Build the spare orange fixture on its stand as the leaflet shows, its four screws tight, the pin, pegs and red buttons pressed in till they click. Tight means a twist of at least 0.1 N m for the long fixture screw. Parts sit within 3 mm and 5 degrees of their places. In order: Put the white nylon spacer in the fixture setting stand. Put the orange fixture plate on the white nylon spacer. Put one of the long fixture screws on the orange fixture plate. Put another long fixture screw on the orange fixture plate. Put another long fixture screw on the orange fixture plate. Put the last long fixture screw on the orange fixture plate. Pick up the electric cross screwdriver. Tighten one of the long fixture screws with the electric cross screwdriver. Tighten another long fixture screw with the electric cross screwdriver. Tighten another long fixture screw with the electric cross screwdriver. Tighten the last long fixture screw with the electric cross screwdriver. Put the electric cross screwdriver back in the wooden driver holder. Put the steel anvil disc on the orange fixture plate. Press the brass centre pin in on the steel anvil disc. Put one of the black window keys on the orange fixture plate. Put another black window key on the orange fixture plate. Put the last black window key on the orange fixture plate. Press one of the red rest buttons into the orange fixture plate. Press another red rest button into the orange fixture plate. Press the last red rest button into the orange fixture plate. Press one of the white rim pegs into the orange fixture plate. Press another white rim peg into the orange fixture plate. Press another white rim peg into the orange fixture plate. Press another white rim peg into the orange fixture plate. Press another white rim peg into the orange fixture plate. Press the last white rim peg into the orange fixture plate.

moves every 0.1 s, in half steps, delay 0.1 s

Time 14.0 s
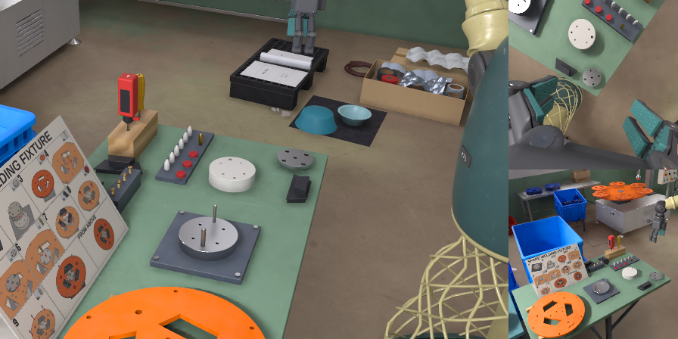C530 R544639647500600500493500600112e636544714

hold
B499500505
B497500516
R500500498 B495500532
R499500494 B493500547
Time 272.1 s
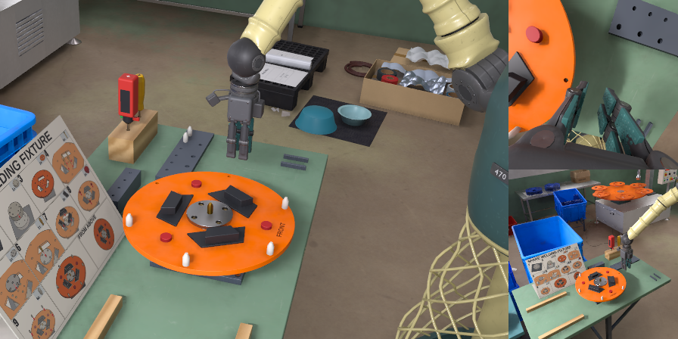C530 R511692603501600499521501598029e575547658

R427516614e484542567
R427516613e485544563
R425520613e484548559
R428520610e483552555
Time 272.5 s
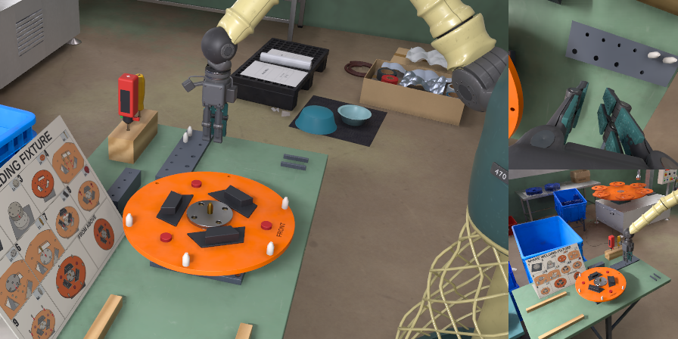C530 R493696632501600499521501598029e572558674

R434522601e484550547
R443526586e483546534
R457528565e483540524
R469530544
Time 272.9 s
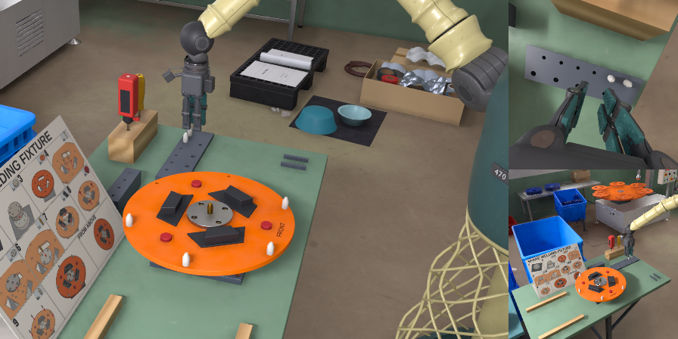C530 R480700652501600499521501598029e568569686

R483526524
R492522510
R498514502
R500508500
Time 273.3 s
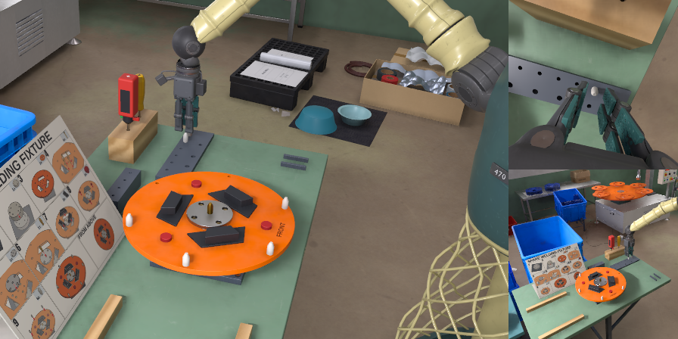C530 R474708661501600500521500598029e565575688

hold
hold
R502500500
R502514500
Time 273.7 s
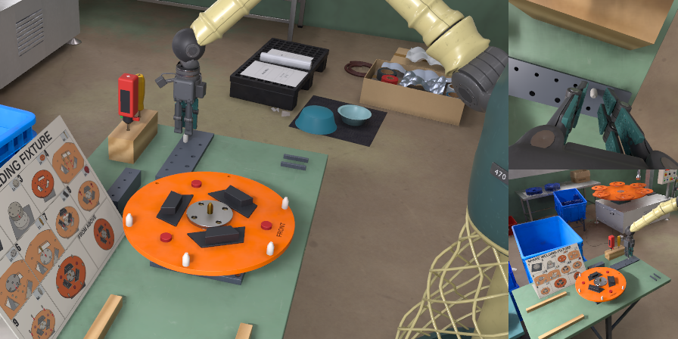C530 R474709661500600500521500598029e564576688

R502528500
R502534500
R502530500500500502500e490516502
R502518500
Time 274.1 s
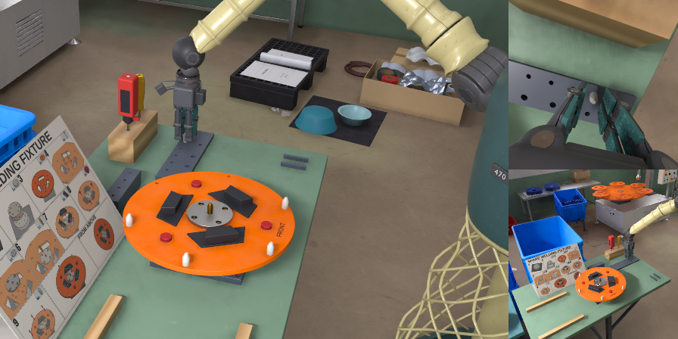C530 R474714661500600500521500598029e562578687

hold
hold
hold
R502498500500500500471
hold
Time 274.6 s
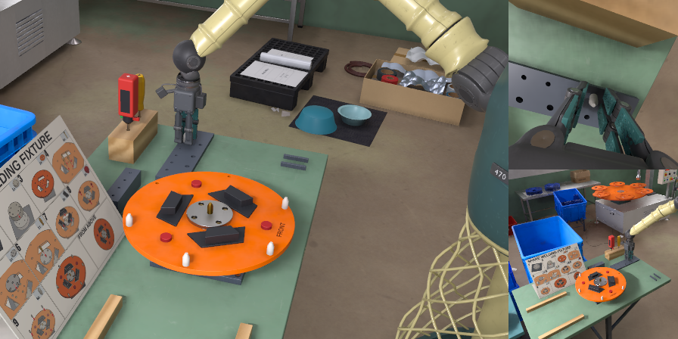C530 R474717661500600500521500598029e561580687

hold
hold
R500498498
R500486498
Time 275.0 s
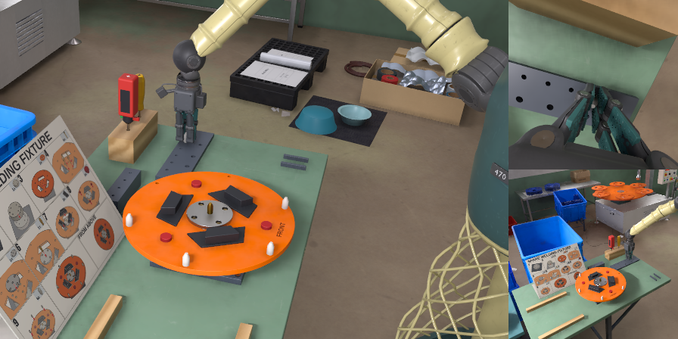C530 R474716661500600500521500598008e561579687

R502472500
R502454500
R502444489
R496444446e505470474
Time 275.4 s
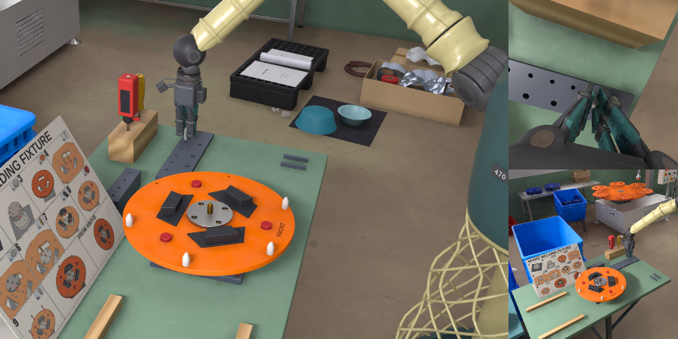C530 R474711661500600500521500598008e564576688

R492452399e488472445
R488458374e479472425
R489464365e476478419
R489468367e476482419
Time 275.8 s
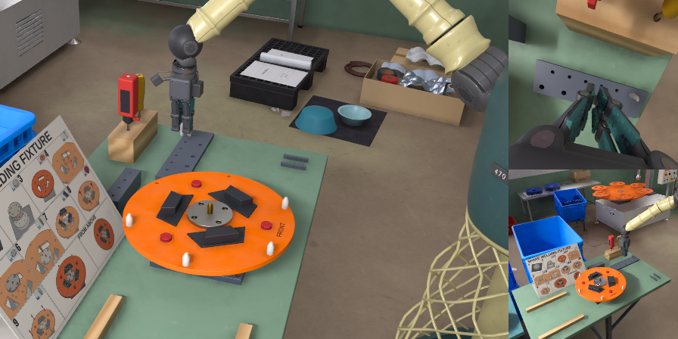C530 R472701642500600500521500598008e562570677

R489470367e478486419
R489472369e480490418
R489472369e482492418
R489472367e481496416
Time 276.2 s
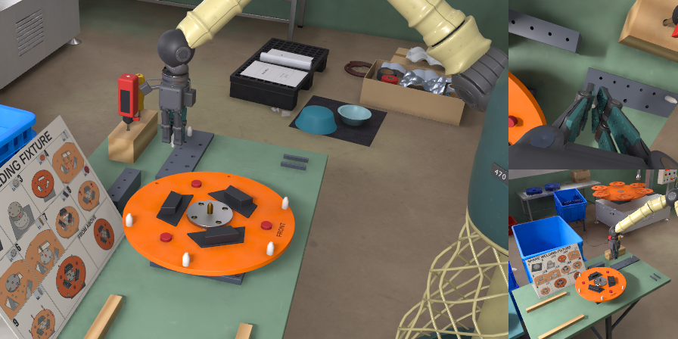C530 R470695617500600501521499598008e557566658

R490474371e482500418
R490484390
R493496411
R494508438
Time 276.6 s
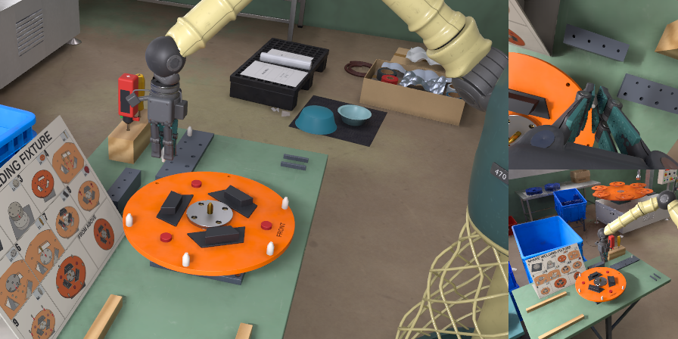C530 R467689586500600501521499598008e553566639

R495516458
R499520478
R500516490
R502510498
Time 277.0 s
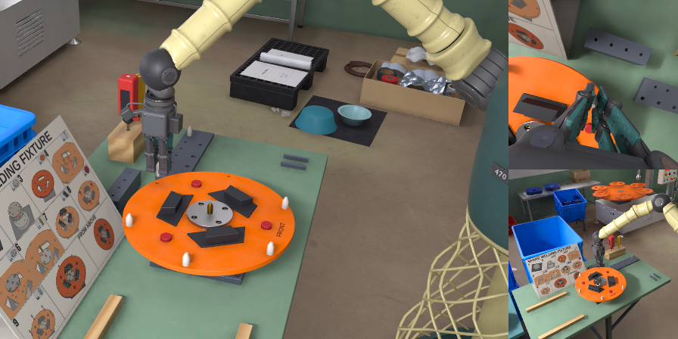C530 R466692576500600500521500598008e551568631

R500506500
R500502500
hold
hold
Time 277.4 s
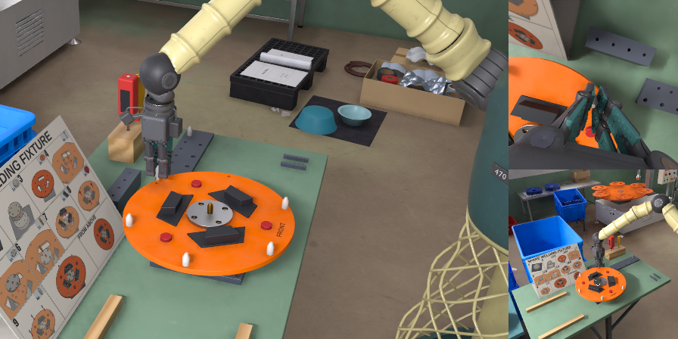C530 R466694575500600500521500598008e550569630

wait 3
R500500498
R499504496
R499506496
R500508498
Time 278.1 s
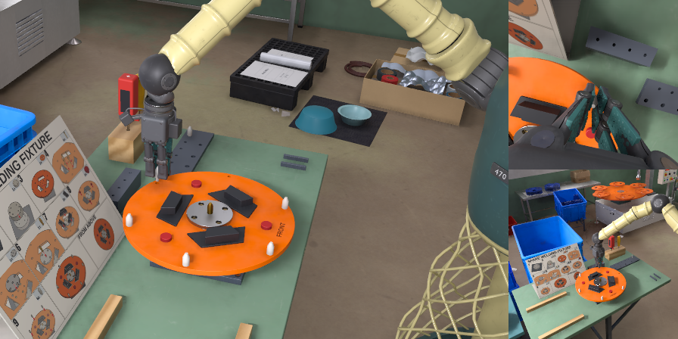C530 R466694575500600500521500598008e550570630

R500508500
R500508500
R500510500
R500510498
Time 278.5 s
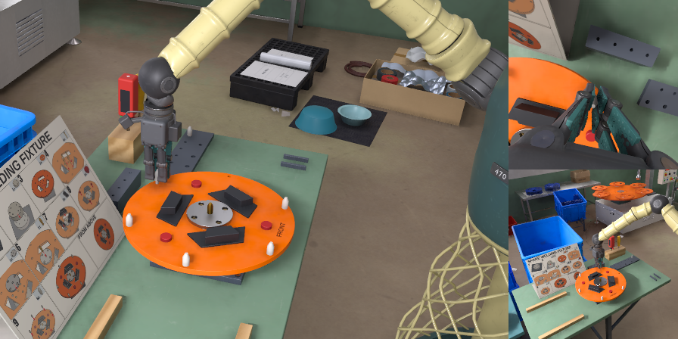C530 R466697575500600500521500598008e549571630

R500512498
R500514498
R500516498
R500518500e493512506
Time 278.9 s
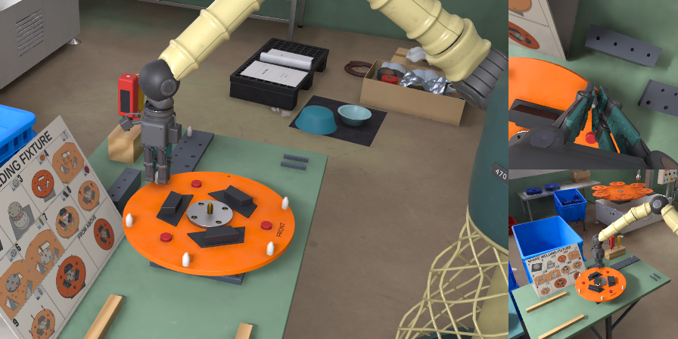C530 R466698575500600500521500598008e549571629

R500520500
hold
hold
R500504498
R500498498
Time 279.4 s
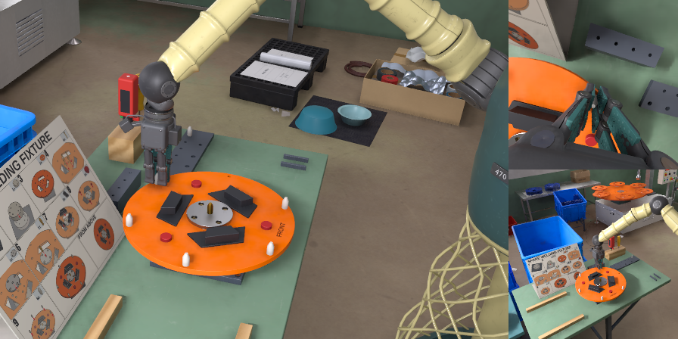C530 R466699575500600500521500598008e548572630

R500496498
hold
hold
R502498500500500500500
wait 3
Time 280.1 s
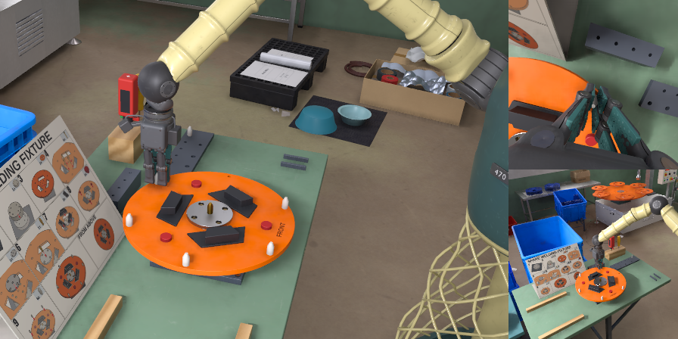C530 R466699575500600500521500598008e548572630

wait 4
R502498500500500500521
hold
hold
hold
R500496500
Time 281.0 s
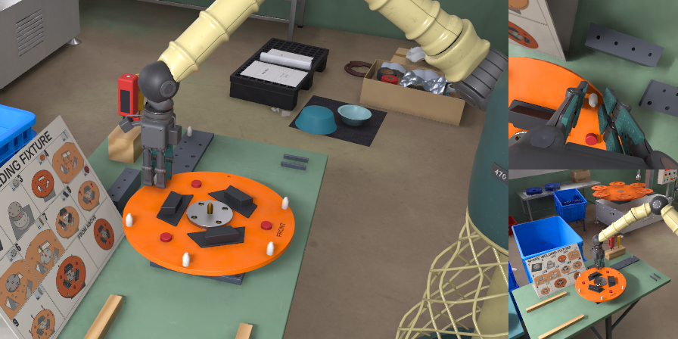C530 R466699575500600500521500598029e548572630

R500484498
R500468498
R500456498
R502454510
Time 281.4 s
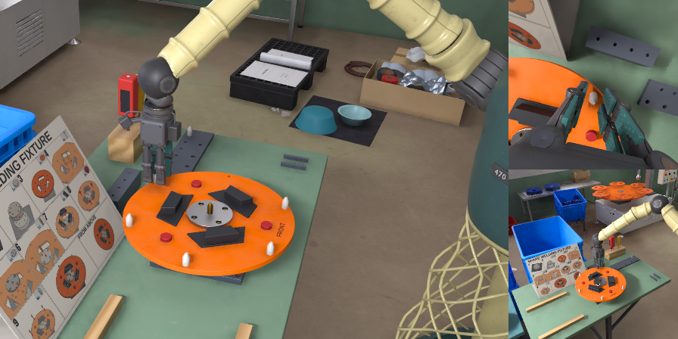C530 R466695575500600500521500598029e550570630

R507468552
R511486596e521482575
R513502624e521490594
R513514632e521494594
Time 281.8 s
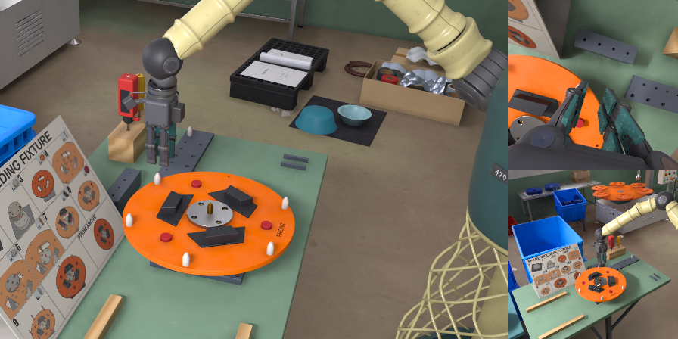C530 R467688586500600500521500598029e554566639

R514520630e520500590
R514520626e521504587
R514520630e523506585
R515518632e527508584
